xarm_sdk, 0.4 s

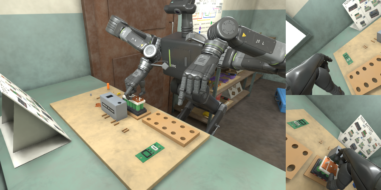R 475 33 92, 2 -8 -100, 100 -2 2, 27, tips 16 18 107, 17 75 108, 6 44 65, -10 42 57, -22 41 52. L 483 329 211, 0 0 -100, -100 1 0, 71, tips 15 12 123, 16 -104 124, 6 -44 74, -10 -40 66, -21 -39 59. Base. Camera 952 608 468, -61 -67 -43, -74 68 -1
right.set_servo_cartesian([475.2, 32.9, 91.6, 178.8, 4.6, 88.8])
right.set_gripper_position(237)
right.move_thumb(15.6, 17.5, 107.0)
right.move_index(16.9, 74.6, 107.9)
right.move_middle(6.1, 44.1, 64.7)
right.move_ring(-10.0, 42.0, 57.1)
right.move_little(-21.8, 40.9, 51.8)
left.set_servo_cartesian([482.9, 329.0, 210.7, -179.9, -0.2, -90.7])
left.set_gripper_position(632)
left.move_thumb(14.8, 12.4, 122.9)
left.move_index(15.5, -104.2, 124.3)
left.move_middle(6.0, -43.9, 74.2)
left.move_ring(-10.1, -40.0, 66.0)
left.move_little(-21.5, -38.8, 59.5)
base.move(0.0, 0.0, 0.0)

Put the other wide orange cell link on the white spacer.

right.set_servo_cartesian([475.2, 31.4, 95.2, 178.7, 4.5, 88.8])
right.set_gripper_position(254)
right.move_thumb(15.5, 17.2, 106.9)
right.move_index(16.4, 76.7, 107.8)
right.move_middle(6.1, 43.8, 72.7)
right.move_ring(-10.0, 40.7, 64.0)
right.move_little(-20.9, 39.6, 58.5)
left.set_servo_cartesian([483.5, 324.6, 210.0, -179.9, -0.2, -91.2])
left.set_gripper_position(612)
left.move_thumb(14.8, 7.5, 123.6)
left.move_index(15.0, -102.3, 124.7)
left.move_middle(6.0, -43.9, 74.1)
left.move_ring(-10.1, -39.8, 66.1)
left.move_little(-21.2, -38.9, 59.5)
base.move(-0.1, 0.0, 0.0)
